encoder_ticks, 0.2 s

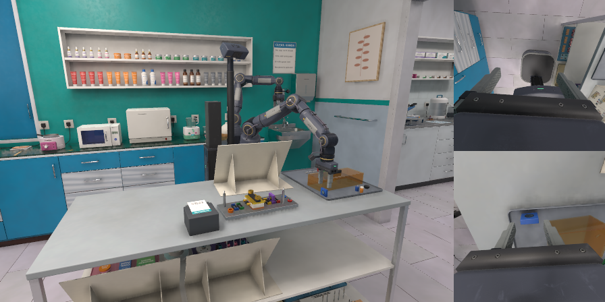R joints 48 46 -39 65 25 57 94, 261 -715 73, 0 0 -100, -6 100 0, 54. L joints -19 14 4 87 -19 87 26, 419 151 385, 0 0 -100, 0 -100 0, 110. Torso joints 574. Base. Camera -527 -1747 537, 25 94 -23, 97 -26 -1
2590,2573,1604,2786,2334,2702,3118,54,1827,2207,2095,3040,1828,3042,2342,110,574,0,0,2048

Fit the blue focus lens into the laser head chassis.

2593,2584,1607,2787,2338,2692,3121,50,1827,2208,2095,3039,1828,3042,2342,110,574,0,0,2048
